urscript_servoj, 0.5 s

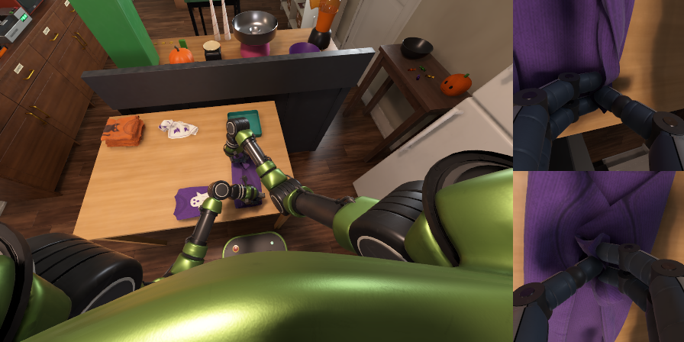R joints -24 24 75 25 -99 104, 547 -1 38, -1 -28 -96, 28 -92 27, 0, tips 0 -5 142, 12 6 144, -12 5 144. L joints -26 -16 113 57 -72 108, 326 -48 27, -1 -37 -93, -2 -93 37, 0, tips 0 5 141, 12 -5 144, -12 -5 144. Torso joints 638. Base. Camera 94 -8 822, 43 -6 -90, -15 -99 0
servoj([-0.4206, 0.4256, 1.3091, 0.4375, -1.7323, 1.8137]) # right
rq_move(255) # right
set_thumb([0.000, -0.005, 0.142]) # right
set_index([0.012, 0.006, 0.144]) # right
set_middle([-0.012, 0.005, 0.144]) # right
servoj([-0.4552, -0.2835, 1.9642, 0.9973, -1.2493, 1.8870]) # left
rq_move(255) # left
set_thumb([0.000, 0.005, 0.141]) # left
set_index([0.012, -0.005, 0.144]) # left
set_middle([-0.012, -0.005, 0.144]) # left
set_torso([0.638])
set_base([0.000, 0.000, 0.0000])

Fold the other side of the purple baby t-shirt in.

servoj([-0.3959, 0.3966, 1.3350, 0.5406, -1.6885, 1.7832]) # right
rq_move(214) # right
set_thumb([0.000, -0.020, 0.146]) # right
set_index([0.012, 0.018, 0.146]) # right
set_middle([-0.012, 0.018, 0.146]) # right
servoj([-0.5410, -0.2484, 1.9982, 0.7864, -1.2925, 2.0474]) # left
rq_move(219) # left
set_thumb([0.000, 0.019, 0.146]) # left
set_index([0.012, -0.016, 0.147]) # left
set_middle([-0.012, -0.018, 0.147]) # left
